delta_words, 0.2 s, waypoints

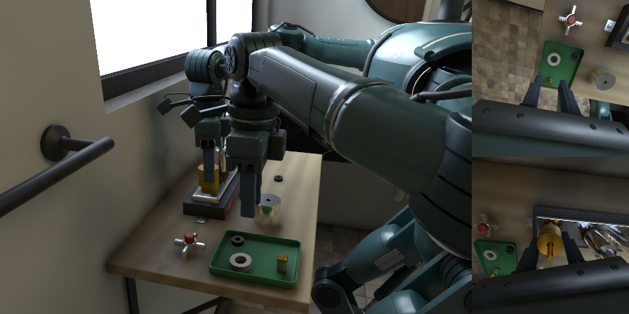R -51 304 653, 1 100 -1, -8 1 100, 41. L 26 263 456, 1 100 0, 25 0 97, 30. Base. Camera 392, 0 38 92, 100 -1 0

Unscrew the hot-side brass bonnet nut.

R left 2 ccw 16 close 10 L right 0 B500500500
